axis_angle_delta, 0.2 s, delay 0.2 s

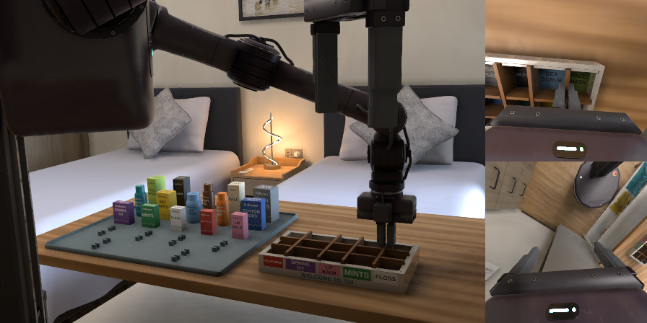R 290 -386 403, 0 0 -100, 0 100 0, 110. L 601 177 37, 0 0 -100, 78 -62 0, 5. Base. Camera 105 -828 448, 19 96 -19, 98 -20 -4

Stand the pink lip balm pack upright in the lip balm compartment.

right position: 0.1 0.0 0.0
left position: 0.0 0.0 -0.1; gripper: 2.4
base: 0.0 0.0 0.0
